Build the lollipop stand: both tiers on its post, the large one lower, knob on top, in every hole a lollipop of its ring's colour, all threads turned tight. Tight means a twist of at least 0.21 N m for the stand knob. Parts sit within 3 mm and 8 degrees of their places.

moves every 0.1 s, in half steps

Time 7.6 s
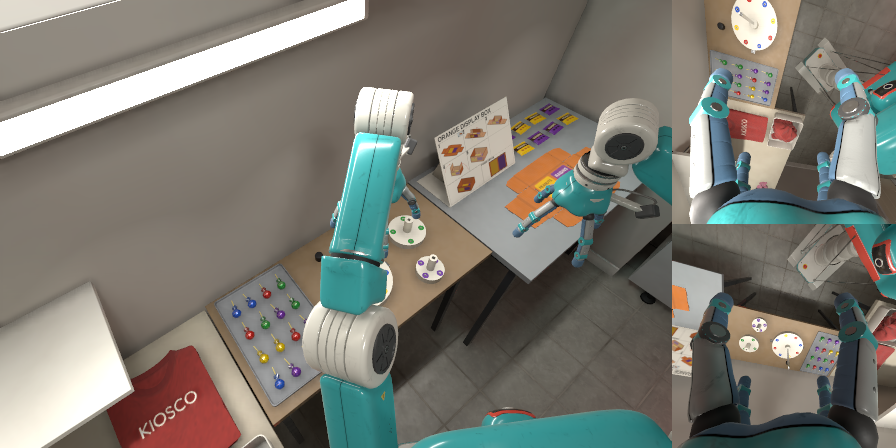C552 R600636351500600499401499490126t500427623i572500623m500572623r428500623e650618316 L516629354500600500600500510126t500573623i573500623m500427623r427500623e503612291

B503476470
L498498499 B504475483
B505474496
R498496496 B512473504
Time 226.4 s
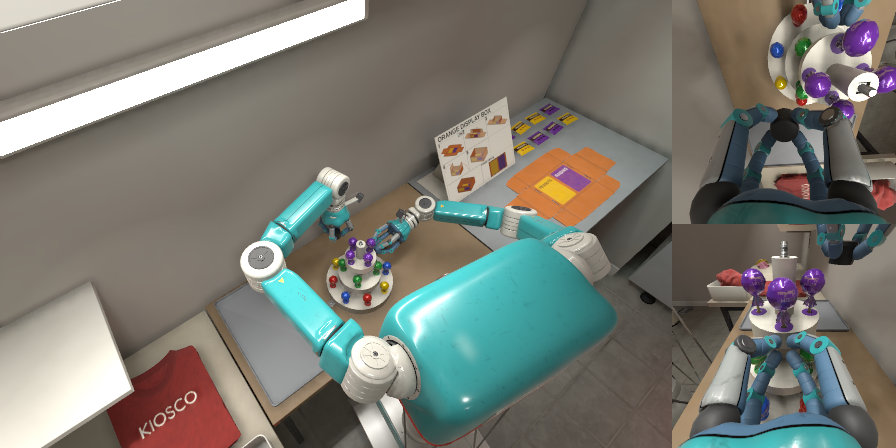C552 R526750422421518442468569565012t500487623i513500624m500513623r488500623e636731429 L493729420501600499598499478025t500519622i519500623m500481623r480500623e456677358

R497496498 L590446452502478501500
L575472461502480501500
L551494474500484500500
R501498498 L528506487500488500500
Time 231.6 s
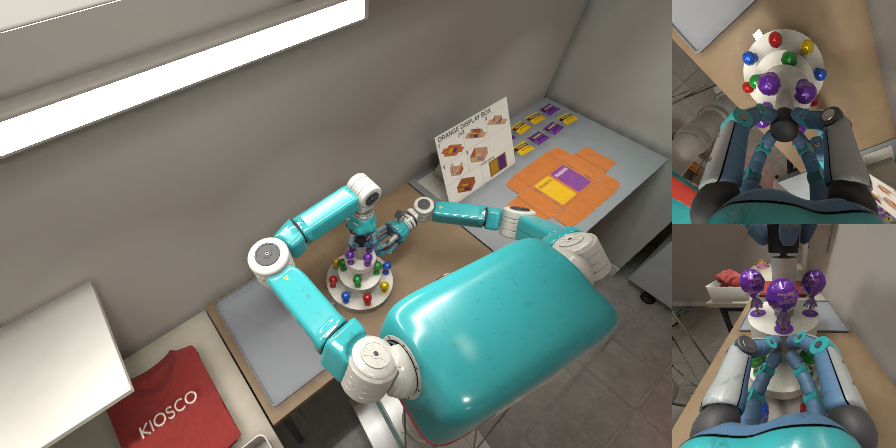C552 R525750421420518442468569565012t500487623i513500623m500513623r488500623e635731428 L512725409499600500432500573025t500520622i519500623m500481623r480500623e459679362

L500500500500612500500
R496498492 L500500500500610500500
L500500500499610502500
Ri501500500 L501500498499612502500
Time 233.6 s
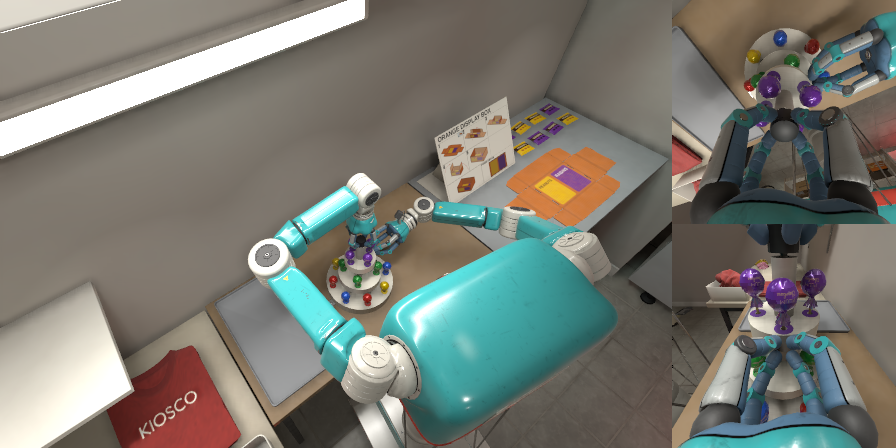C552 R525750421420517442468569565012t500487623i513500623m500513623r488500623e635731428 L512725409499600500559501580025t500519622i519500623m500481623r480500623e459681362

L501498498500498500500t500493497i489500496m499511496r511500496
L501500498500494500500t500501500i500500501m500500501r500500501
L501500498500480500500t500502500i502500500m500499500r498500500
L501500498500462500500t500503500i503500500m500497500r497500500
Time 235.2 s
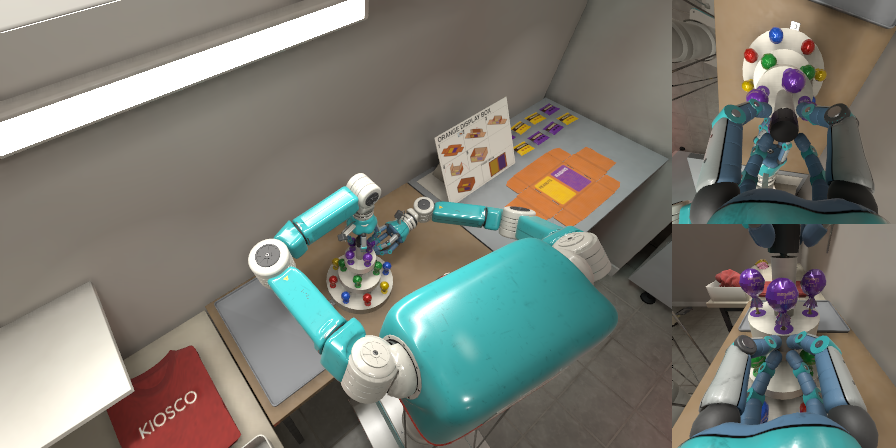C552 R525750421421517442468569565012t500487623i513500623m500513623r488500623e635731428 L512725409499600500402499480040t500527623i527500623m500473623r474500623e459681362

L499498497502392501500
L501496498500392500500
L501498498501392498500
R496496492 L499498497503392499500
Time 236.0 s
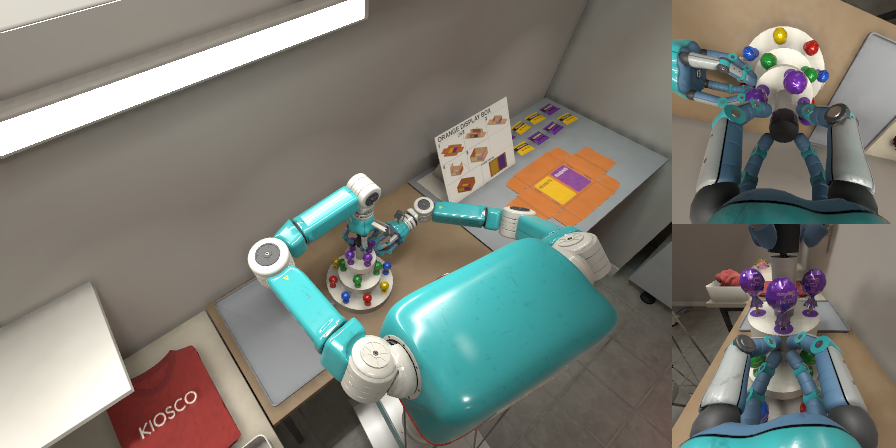C552 R525750421420518442468569565013t500487623i513500623m500513623r488500623e635731428 L512725410499600500526500403040t500527623i527500623m500473623r474500623e459680362

Rt500498502 L499496497503392499500
L499498497502392501500
L499498497500392500500
L499498497501394498500
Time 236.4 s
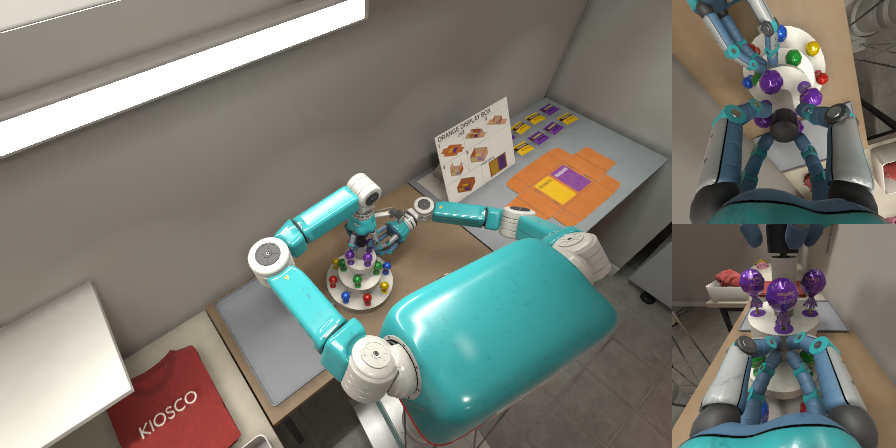C552 R525750421420518442468569565012t500487623i513500623m500513623r488500623e635731428 L512725410499600499588500452040t500527623i527500623m500473623r474500623e459680362

L499498497503394499500
R496498492 L499496497502392501500
L499496497500408500500e500492500
L501498498501434498500
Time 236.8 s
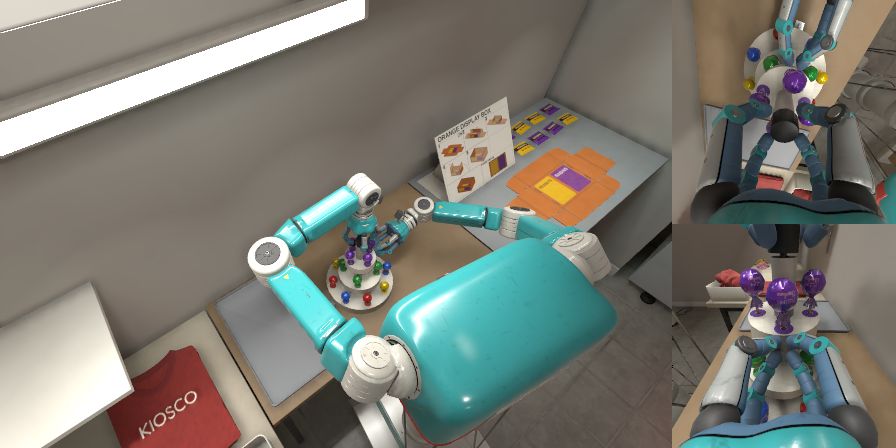C552 R525750421420518442468569565012t500487623i513500623m500513623r488500623e635731428 L512725410499600499598501522040t500527623i527500623m500473623r474500623e459679362

L499498497501462498500
Rt500497501 L499498497500486500500
hold
Ri501500500
R497496493 Lt500498500i499500500
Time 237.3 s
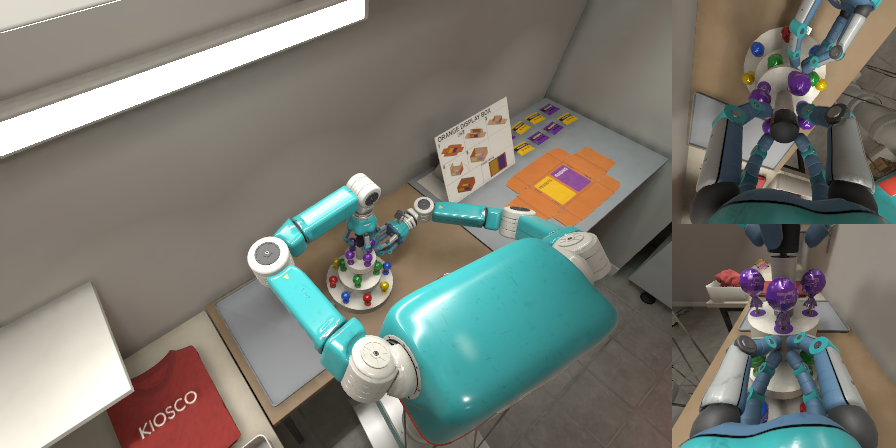C552 R525750421420518442468569565012t500487623i513500623m500513623r488500623e635731428 L512725410499600499595501532040t500527623i527500623m500473623r474500623e459679361

L499496497500504500500t500494500i495500500m500504500r504500500
R496498492i501500500 L499496497500508500500
L501498498500516500500t500494500i495500500m500504500
L499498497500526500500t500494500i495500500m500505500r504500500
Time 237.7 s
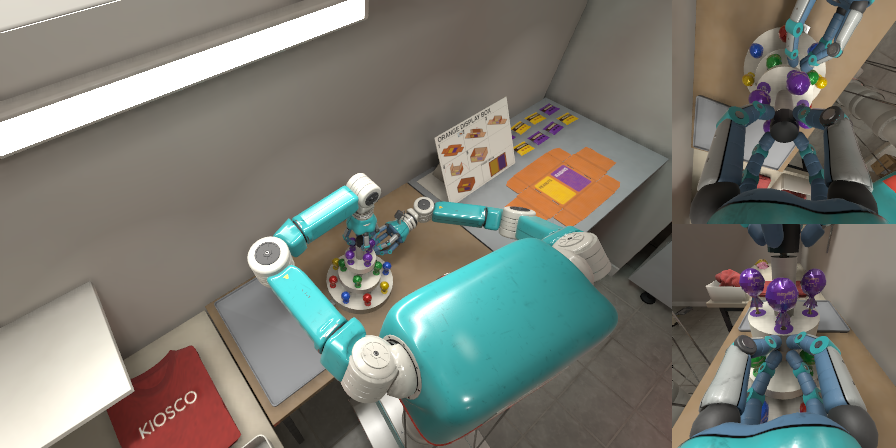C552 R525750421420518442468569565012t500487623i513500623m500513623r488500623e635731428 L512725410499600499597501526031t500522624i522500623m500477623r477500623e459679362

L499498497500538500500t500499500i495500500r504500501
L499498497500552500500i494500500m500505500r504500500
L499498497500572500500t500494498i495500498m500504499r504500499
L499498497500590500500t500487495i487500494m500512495r512500494
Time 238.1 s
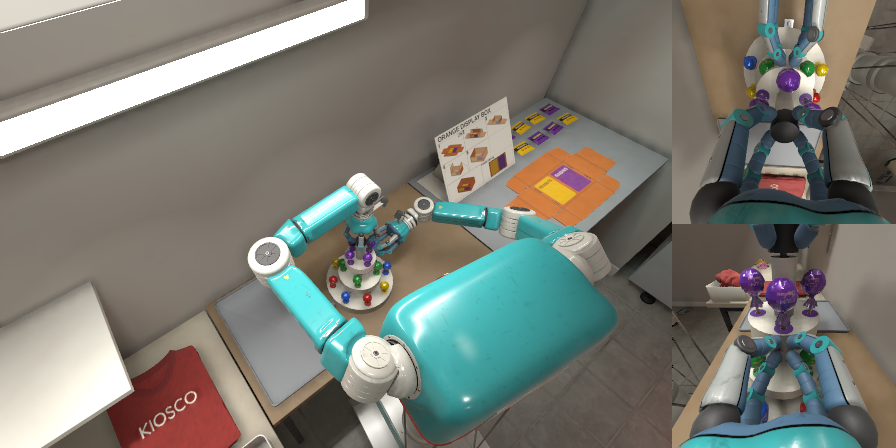C552 R525750421420517442468569565012t500487623i513500623m500513623r488500623e635731428 L512725410499600500599501486028t500521624i520500624m500479624r478500624e459679362

Ri499500500 L499498497500600500500t500485493i484500491m500515492r516500492
Rt500498501 L499498497500604500500m500515492
L499496497499606502500
L498496496499606502500i484500491m500516492r516500492
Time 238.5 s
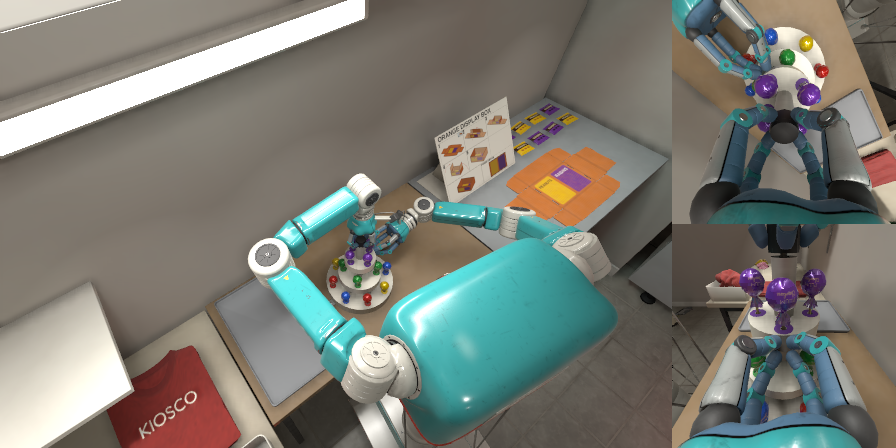C552 R525750421420517442468569565012t500487623i513500623m500513623r488500623e635731428 L512726410499600500562500421025t500519623i519500623m500480623r480500623e459680362

Ri501500500 L498496499500604500500e500494500
L498496499500604500500i484500492
L498496499500604500500t500485493i482500491m500517491r518500491
L498496499500604500500t500483492i479500489m500520490r520500490
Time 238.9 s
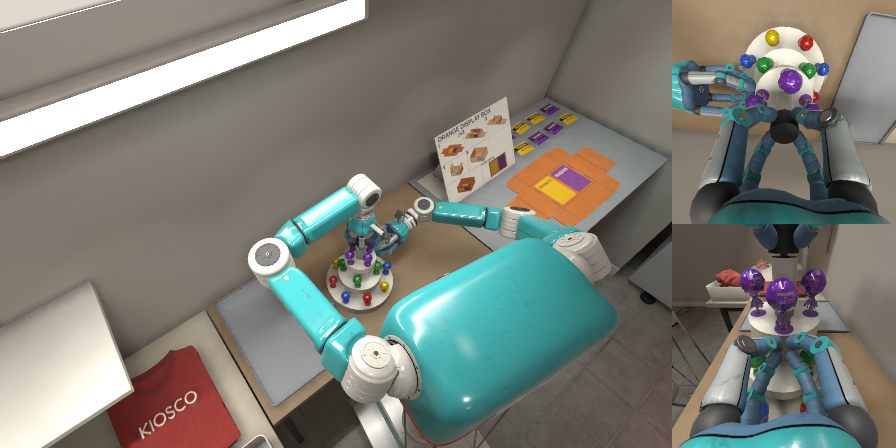C552 R525750421420517442468569565012t500487623i513500623m500513623r488500623e635731428 L512726409499600500488500401025t500519623i519500623m500480622r480500623e459680362

L498496499500604500500t500483491m500521489r521500488
L498496499499606502500
L498496499499606502500t500483491
L498496499500604500500
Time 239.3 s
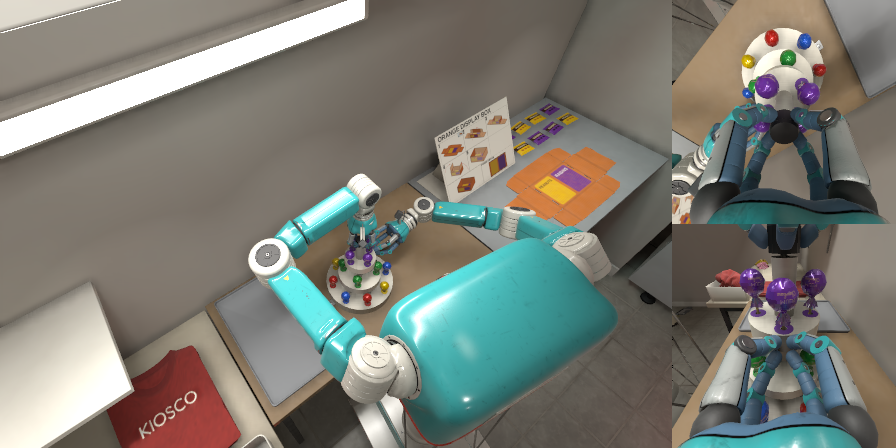C552 R525750421420517442468569565012t500487623i513500623m500513623r488500623e635731428 L512726409499600499421499439025t500519623i519500623m500480622r480500622e459681362

L498496499500604500500
L500496500500606500500
Rt500497501 L500496500500606500500e500492500
L500496500500604500500
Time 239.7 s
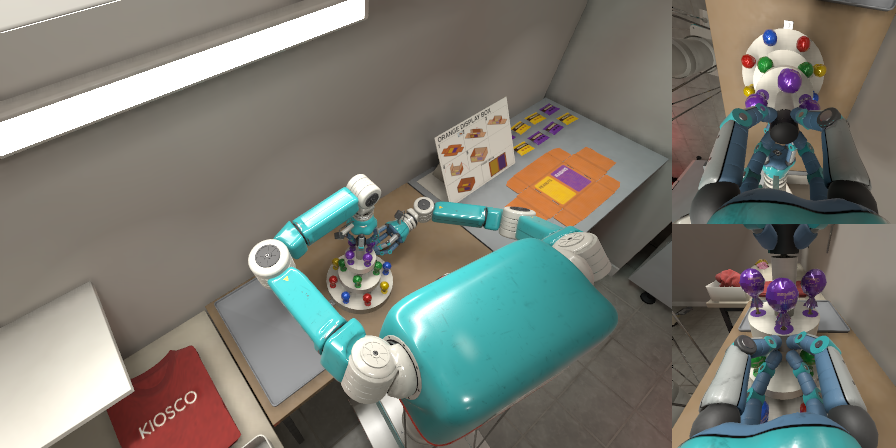C552 R525750421421518442468569565012t500487623i513500623m500513623r488500623e635731428 L512726409499600500401499513025t500519623i519500623m500480622r480500622e459681362

L500496500500604500500
L501496498500606500500
L501496498500606500500
Ri500500501 L501496498500604500500
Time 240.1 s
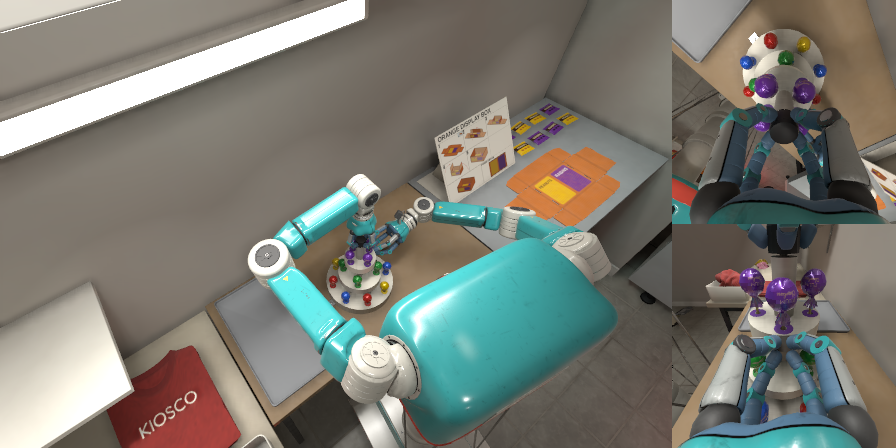C552 R525750421420518442468569565013t500487623i513500623m500513623r488500623e635731428 L512726409499600500439500579025t500519623i519500623m500480622r480500622e459681362

R497496493 L501496498500604500500i478501488r520501489
L501496498499606502500
L501496498499606502500
R496496492 L501496498500604500500
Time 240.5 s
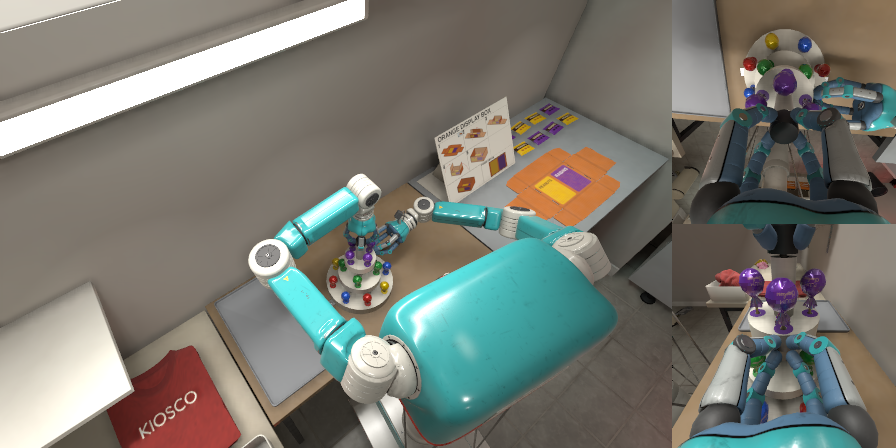C552 R525750421420518442468569565013t500486623i512500623m500513623r488500623e635731428 L512726410499600500513500599025t500519623i519500623m500480622r480500622e459682362

L499496497498588499500
L499496497500562500500
Rt500498501i501500500 L499496497500536500500
hold
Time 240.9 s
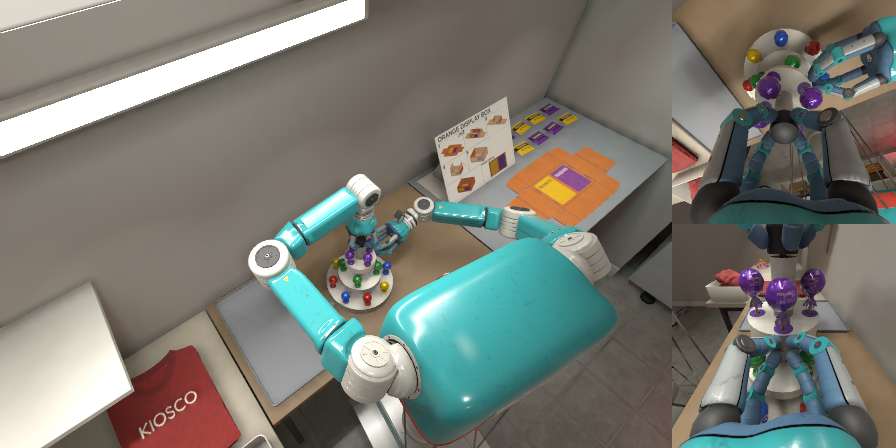C552 R525750421420518442468569565013t500487623i512500623m500513623r488500623e635731428 L512726410499600500557500582025t500519623i519500623m500480622r480500622e459682362

L499496497500504500500i479501489r521501489
Rt500499502
Ri501500501 Lt500484492i480501489m500520489r520501489
L499496497500496500500t500492497i490501496m500510496r510501496
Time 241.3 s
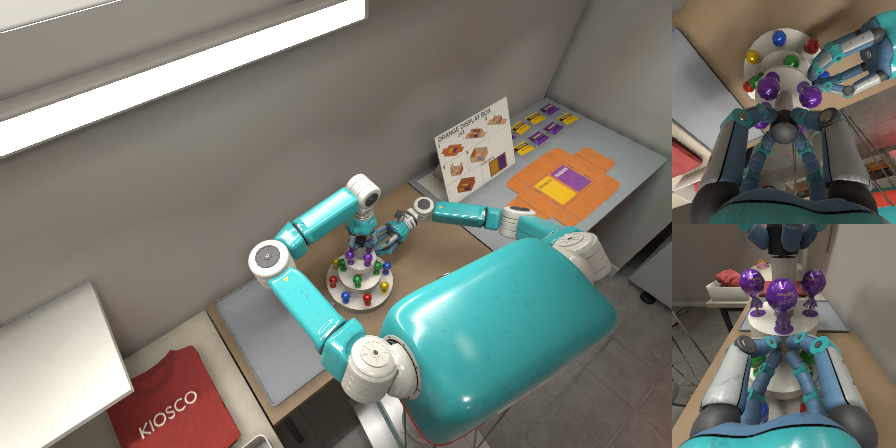C552 R525750421421518442468569565012t500488623i513500623m500513623r488500623e635731428 L512726410499600500560500580025t500519623i519500623m500480622r480500622e459682362

L499496497500494500500t500501500i499500500m500500501r500500501
L499496497500480500500t500502500i502500500m500498500r498500500
R496498492 L499496497500460500500t500503500i503500500m500497500r497500500
Rt500497501 L501496498500436500500t500503499i503500499m500497499r497500499e500492500
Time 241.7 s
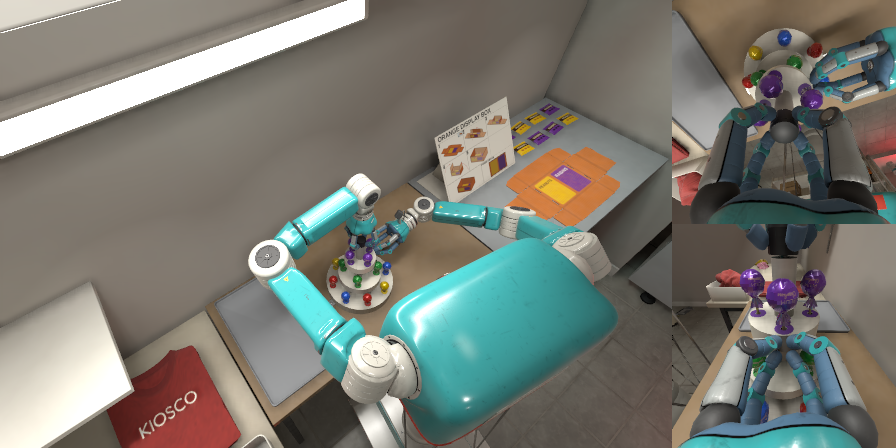C552 R525750421421517442468569565012t500488624i513500624m500513623r488500623e635731428 L512726410499600500546501589030t500522624i521500623m500478623r477500623e459682362

Ri501500500 L501498498502412501500t500506500i505500500m500495500r495500500
L499498497502396501500t500504500m500495500r496500500
L501498496501392498500t500503500i504500500m500497500r498500500
Rt500497501 L499496497501392498500i502500500m500499500
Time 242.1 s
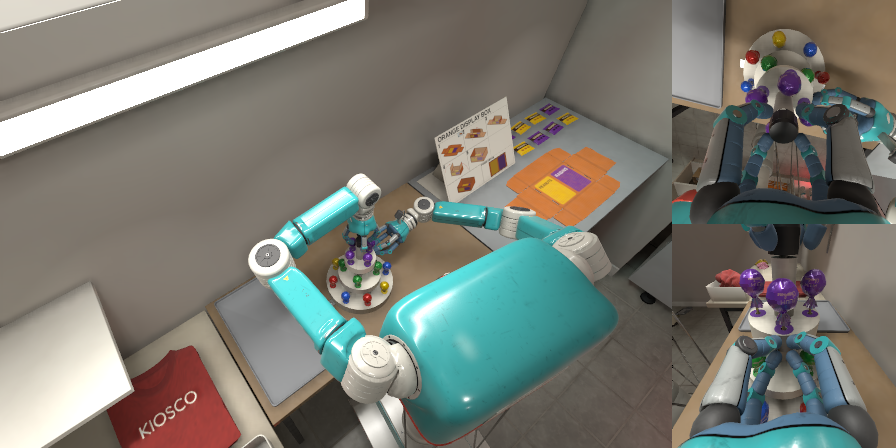C552 R525750421420518442468569565012t500487623i513500623m500513623r488500623e635731428 L512726410499600500485500599039t500526623i525500623m500474623r474500623e459681362

L499496497500392500500
R497498493 L499498497502392501500
Rt500497501 L501498498502392501500e498494499
R496498492 L501498498501392498500
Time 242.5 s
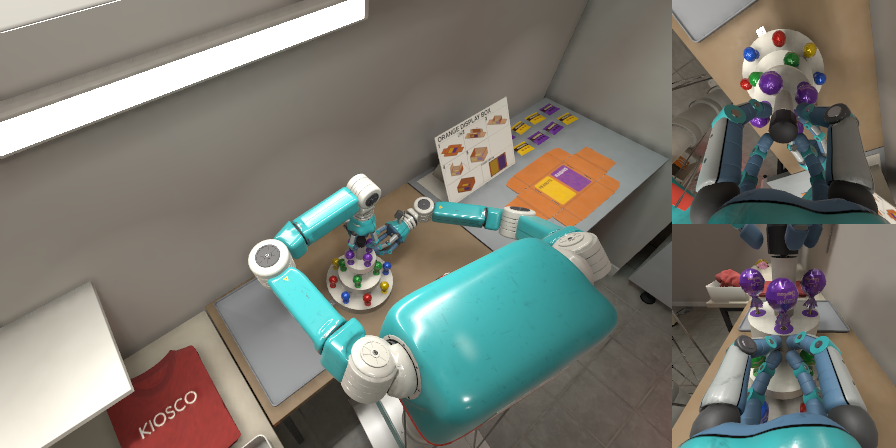C552 R525750421420518442468569565012t500487623i513500623m500513623r488500623e635731428 L512726410499600500413499549040t500527623i526500623m500473623r474500623e459681362

L499496497501392498500
L499496497500392500500
Ri500500499 L499498497500392500500
L501498498502392501500
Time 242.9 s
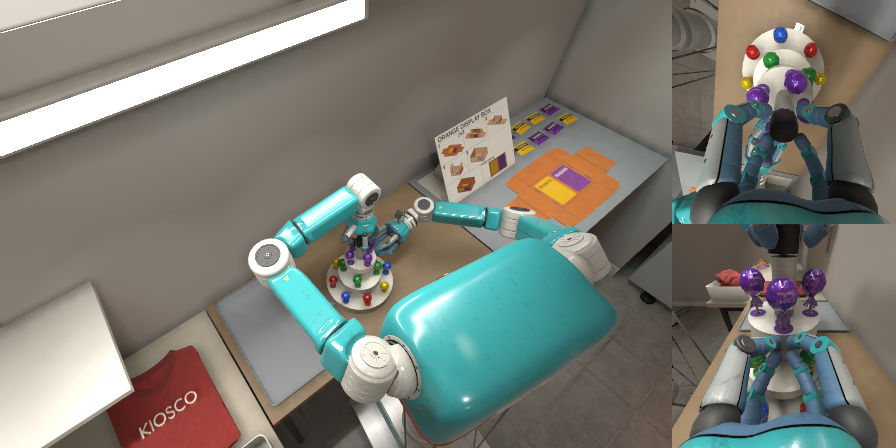C552 R525750421420518442468569565013t500487623i513500623m500513623r488500623e635732428 L512726410499600499405499470040t500527623i526500623m500473623r474500623e459681362

Rt500498501 L499498497502392501500
Ri500500501 L499496497503392499500e500494500
R496496495i500500501 L499496497501392498500
L499498497501392498500
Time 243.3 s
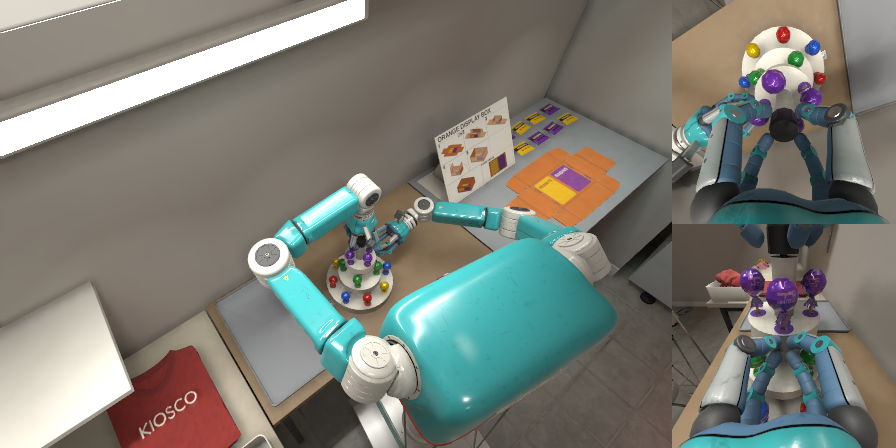C552 R525750421421518442468569565012t500487623i513500623m500513623r488500623e635732428 L512725410499600500456500410040t500527623i526500623m500473623r474500623e459680362

R494496494 L499498497500392500500
Rt500498501 L501498498500392500500
L501498498503392499500
L499498497503392499500e500494500
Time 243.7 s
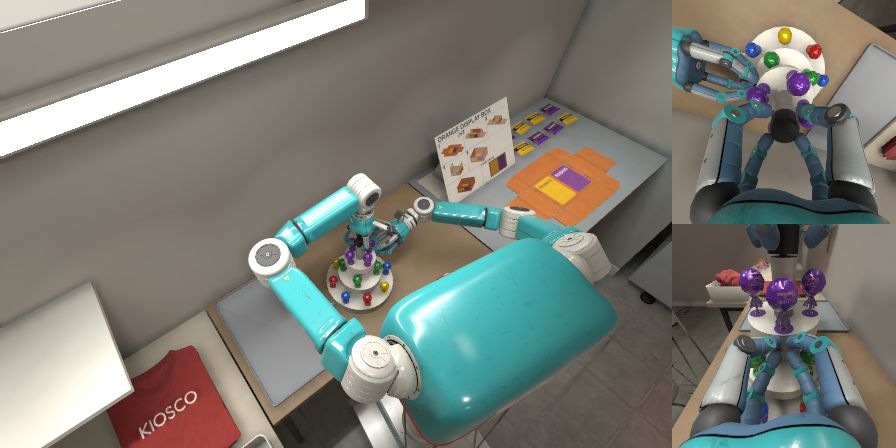C552 R525750421421518442468569565012t500487623i513500623m500513623r488500623e635731428 L512726410499600500535500406040t500527623i526500623m500473623r474500623e459681362

L499496497500394500500
L499496497500392500500
L499498497503392499500
L499498497503392499500
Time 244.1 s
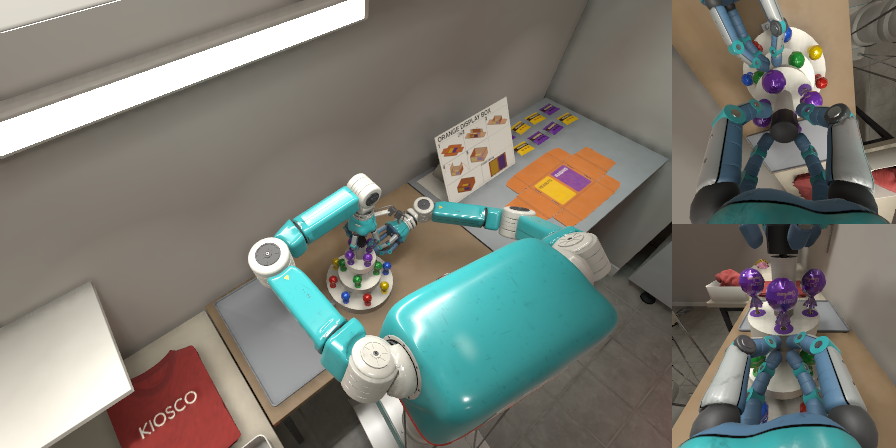C552 R525750421421518442468569565012t500487623i513500623m500513623r488500623e635731428 L512726410499600500592501461040t500527623i526500623m500473623r474500623e459680362

L499498497500392500500
L499496497500410500500
L499496497500436500500e500492500
Rt500499501 L499498497502462501500
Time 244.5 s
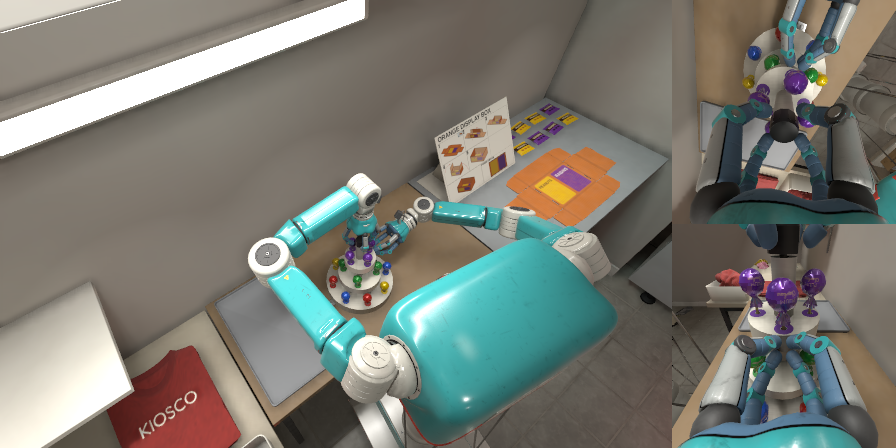C552 R525750421421518442468569565012t500487623i513500623m500513623r488500623e635731428 L512726409499600499597501526040t500527623i526500623m500473623r474500623e459679362

hold
R496498492
hold
Lt500499500
L499496497501504498500t500495500i496500500m500504500r504500500
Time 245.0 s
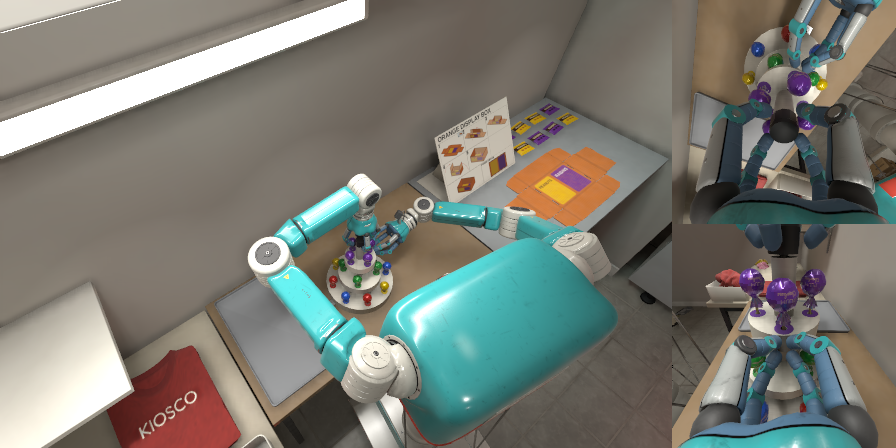C552 R525750421421517442468569565012t500487623i513500623m500513623r488500623e635731428 L512726410499600500595501532040t500527623i526500623m500473623r474500623e459679362

L499496497501508498500
L499498497500516500500t500495500i496500500m500504500
Rt500498501 L499498497500524500500t500495500i495500500m500504500r504500500
L499498497500538500500t500495500i495500500m500504500r504500500
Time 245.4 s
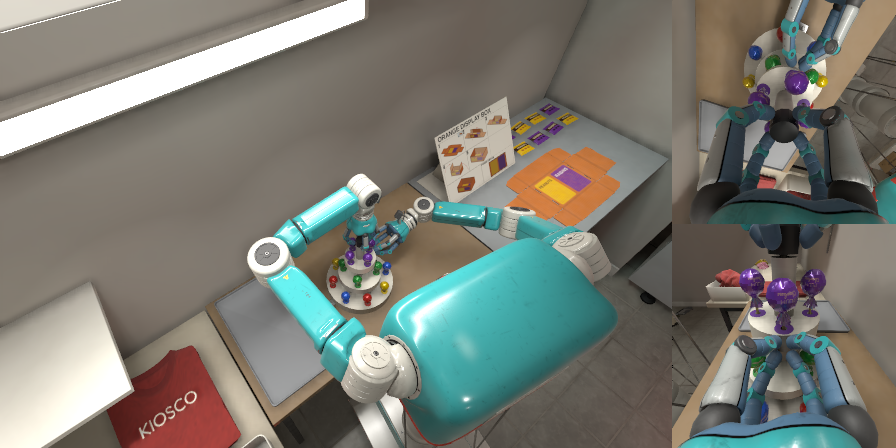C552 R525750421421517442468569565012t500487623i513500623m500513623r488500623e635731428 L512726409499600500598501521031t500521623i522500623m500477623r477500623e459679361

L499498497500552500500t500500499m500504500
L499498497499572502500t500496498i496500498m500504498r504500498
L498498499497590501500t500490495i487500494m500512495r512500495
Ri501500501 L499496497498600499500t500484493i480500489m500519490r519500490
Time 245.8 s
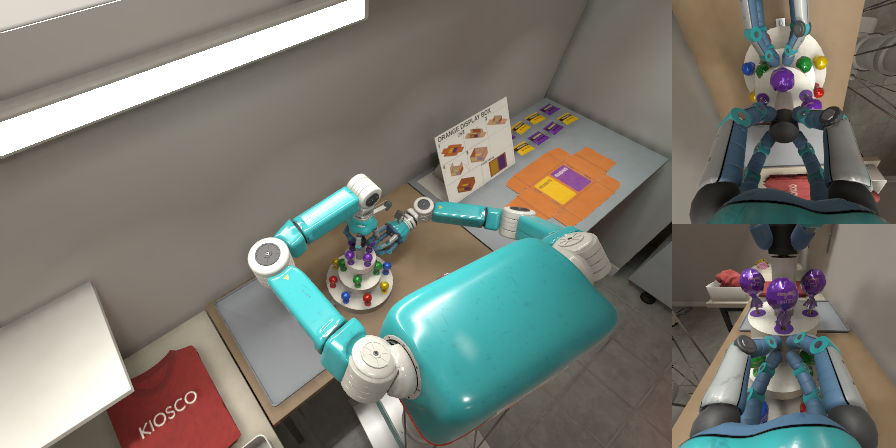C552 R525750421421517442468569565012t500487623i513500623m500513623r488500623e635731428 L512726410499600499595501469027t500520623i520500623m500480622r479500623e459680362

L499496497500604500500t500483492i478500488m500520489r521500489
R497496493 L499496497500606500500
R496496492 L499496497500606500500i479500489
L498496499500604500500e500494500
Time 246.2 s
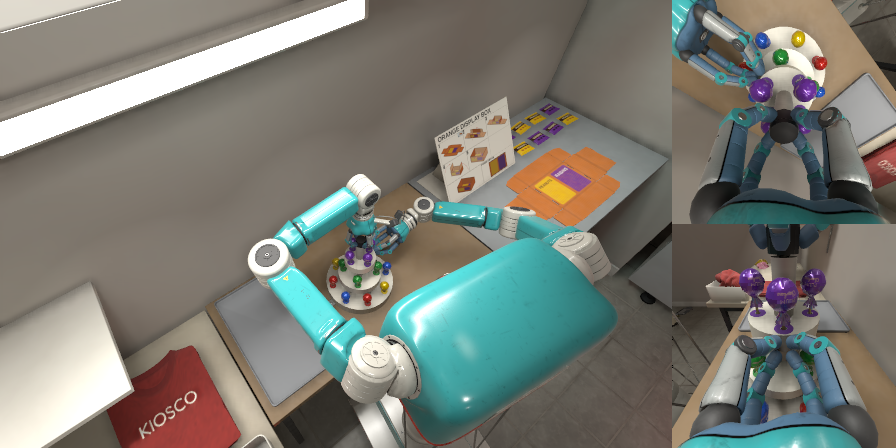C552 R525750421420518442468569565012t500487623i513500623m500513623r488500623e635731428 L512726409500600500553500416025t500519623i519500622m500481622r480500622e459681361

L498496499499604502500
L498496499499604502500
L498496499500606500500
L499496497500606500500
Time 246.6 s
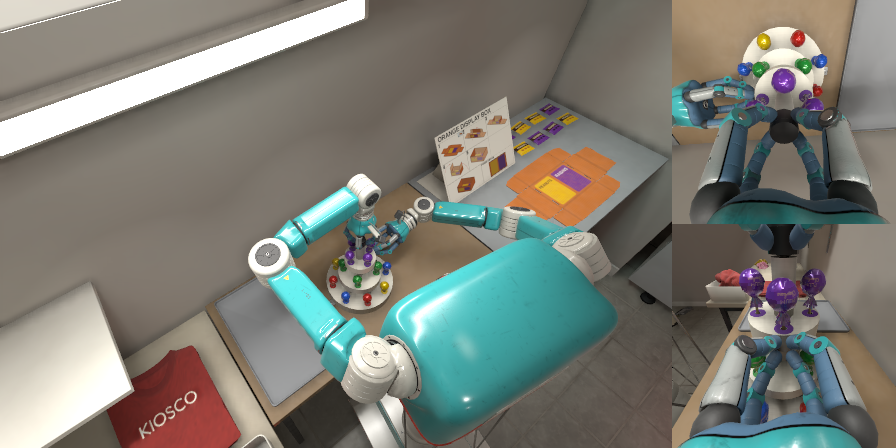C552 R525750421420518442468569565012t500487623i513500623m500513623r488500623e635731428 L512726409499600499468499405025t500519623i519500622m500481622r481500622e459681362

Ri502500500 L499496497500604500500
L498496499500604500500
L498496499500606500500
L499496497500606500500
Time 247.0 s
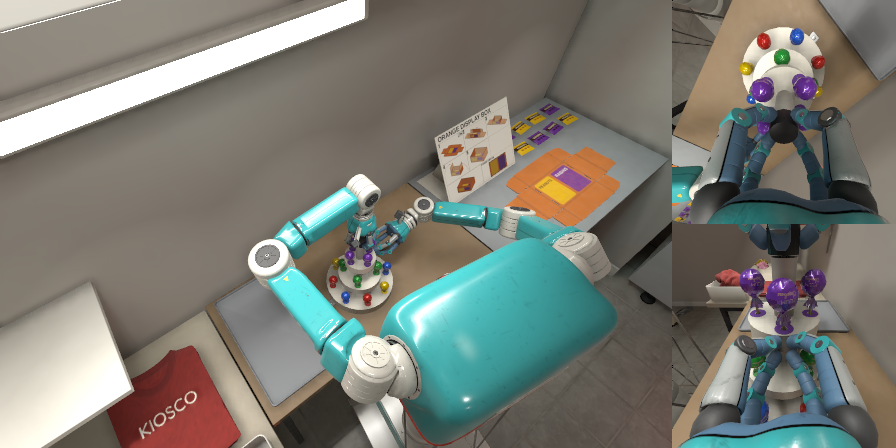C552 R525750421420518442468569565012t500487623i513500623m500513623r488500623e635731428 L512726409499600500410499456025t500519623i519500622m500480622r481500622e459681362

L501496498499604502500
Ri501500501 L500496500499604502500e500494500
L499496497500604500500
L499496497500604500500
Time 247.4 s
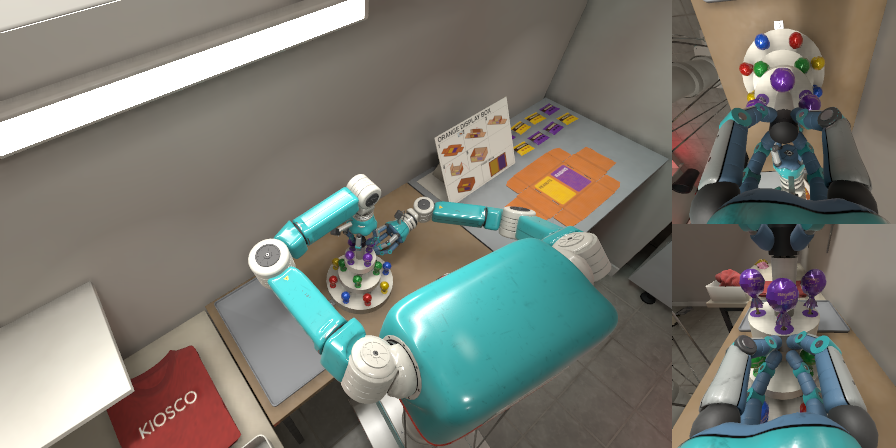C552 R525750421421518442468569565012t500487623i513500623m500513623r488500623e635731428 L512726409499600500405499532025t500519623i519500622m500481622r480500622e459681362

L501496498500606500500
L501496498500606500500
L499496497498606499500
L499496497499604502500
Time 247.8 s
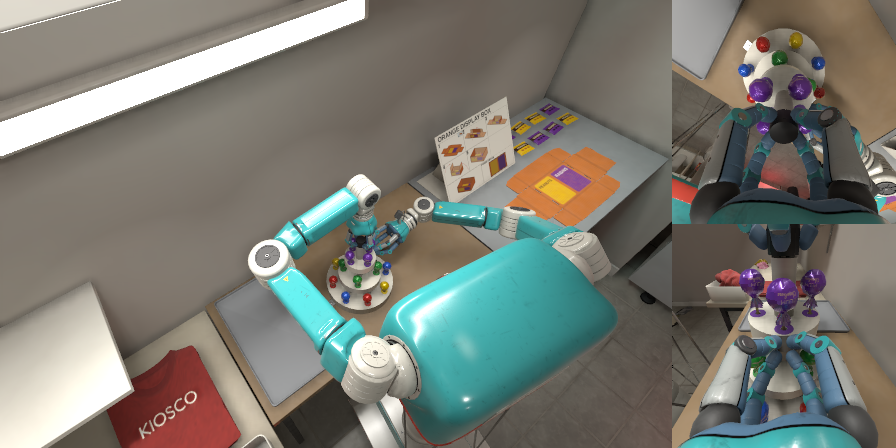C552 R525750421420518442468569565012t500487623i513500623m500513623r488500623e635731428 L512726409499600500447500585025t500519623i519500622m500481622r481500622e459682362

L501496498499604502500
L499496497500606500500
L499496497498606499500
Ri501500501 L499496497500588500500e500492500
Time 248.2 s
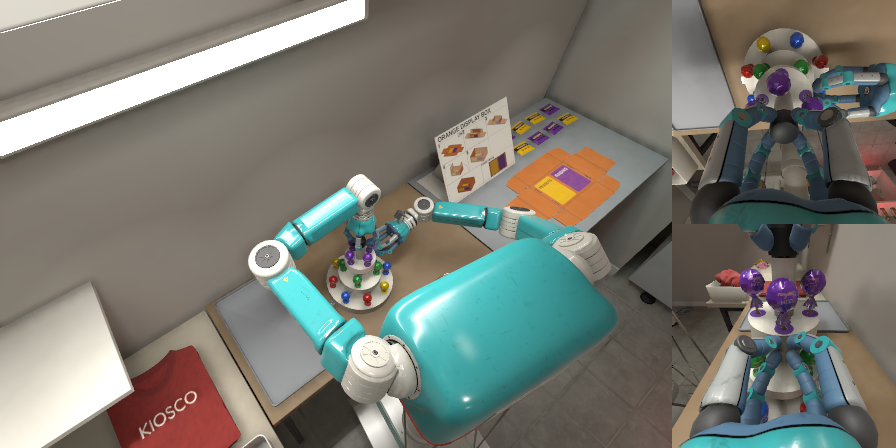C552 R525750421420518442468569565012t500487623i513500623m500513623r488500623e635731428 L512726409499600500523500597025t500519623i519500622m500481622r480500622e459682362

L499496497500562500500
L499496497500536500500
hold
Li479501488m500519490r520501489
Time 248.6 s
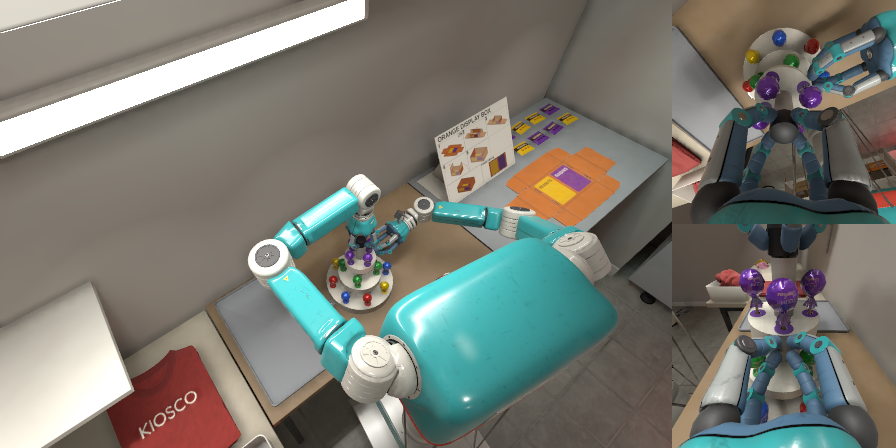C552 R525750421420518442468569565012t500487623i513500623m500513623r488500623e635731428 L512726409500600500560501580025t500519623i519500622m500481622r480500622e459681361

L499496497500500500500i479501488r520501489
Li479501489r520501490
Li479501489r520501490
Li479501489r520501490
Li479502489r520502490
Rt500497501 L499494497i479502489r520502489
Li479502489r520502489
Li479502489r520502490
Li479502489r520502490
Li479502489r520502490
Lt500489495i485501493m500514494r514501493
L498494496500496500500t500497498i495500498m500504498r504500498
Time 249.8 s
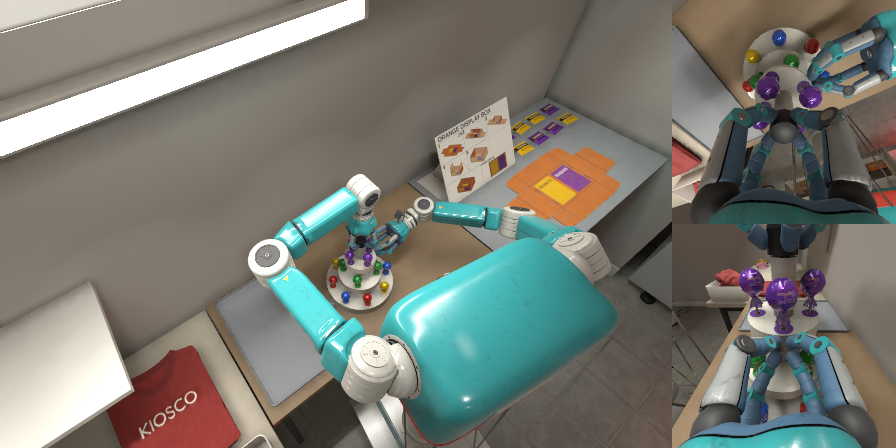C552 R525750421420518442468569565012t500487623i513500623m500513623r488500623e635731428 L512726409500600500560501580026t500519623i519500623m500480622r480500622e459681361

Rt500498501 L498494496500488500500t500501500i501500500m500499500r499500500
L499496497502472501500t500502500i502500500m500498500r498500500
L499496497502450501500t500503500i503500500m500497500r497500500
L499496497500422500500t500504500i504500500m500496500r497500500
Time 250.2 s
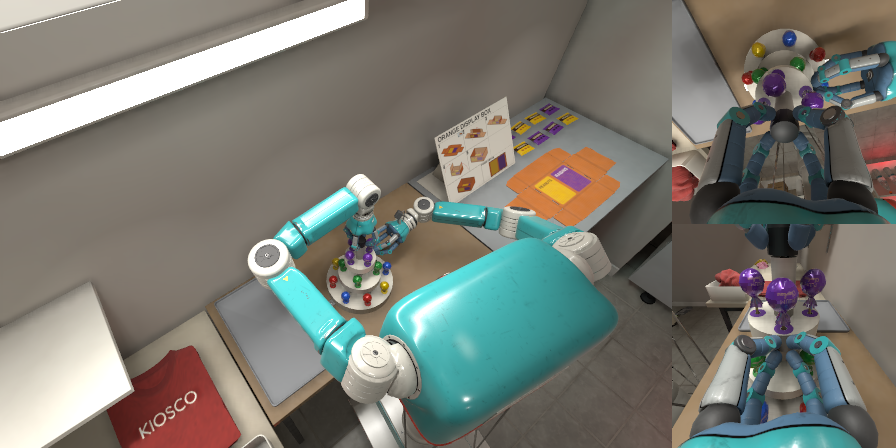C552 R525750421420518442468569565012t500487623i513500623m500513623r488500623e635731428 L512726409499600500541500591031t500522623i521500623m500478622r477500623e459681361

L499498497500402500500r497500500
L499498497500394500500m500499500
L499498497503392499500t500502500i502500500m500499500
L499498497503392499500i502500500m500499500r499500500
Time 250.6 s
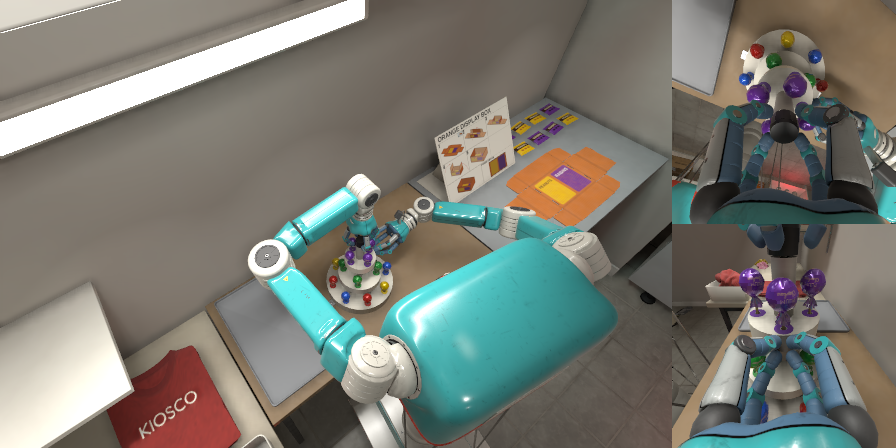C552 R525750421420518442468569565012t500487623i513500623m500513623r488500623e635731428 L512726410499600500466500594036t500525623i525500623m500476622r475500623e459682361

L499498497500392500500m500498500e500494500
Rt500499502 L501496498500392500500m500498501
L501496498501392498500r499500500
L501498496503392499500
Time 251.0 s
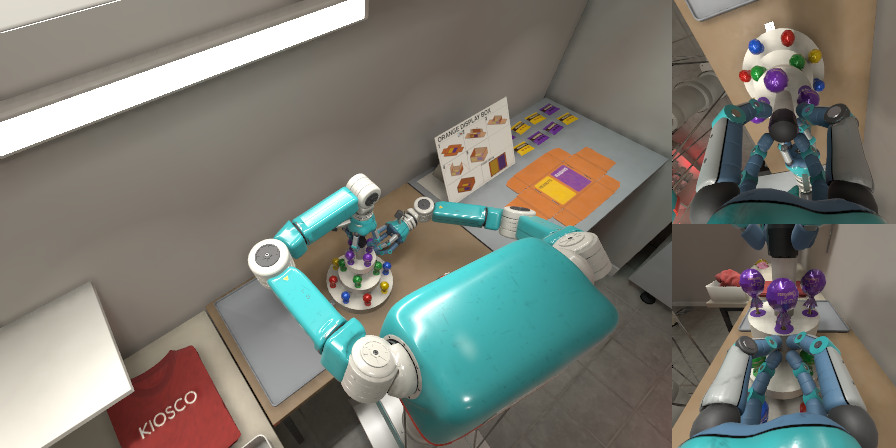C552 R525750421420518442468569565012t500488624i513500623m500513623r488500623e635731428 L512726410500600500405500530040t500527623i526500623m500473623r474500623e459681361

Rt500498501 L499498497502392501500
L499498497500392500500
R496498492 L499498497501392498500e498498499
L499496497501392498500
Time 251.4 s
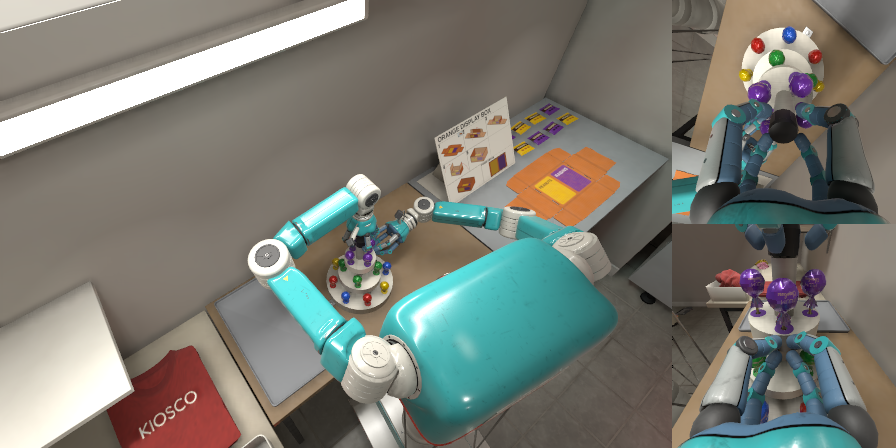C552 R525750421420517442468569565012t500488624i513500623m500513623r488500623e635731428 L512726409499600500412499452040t500527623i526500623m500473623r473500623e459681361

L499496497500392500500
Rt500497500 L499496497500392500500
Ri501500500 L499498497502392501500
L499498497503392499500e500494500
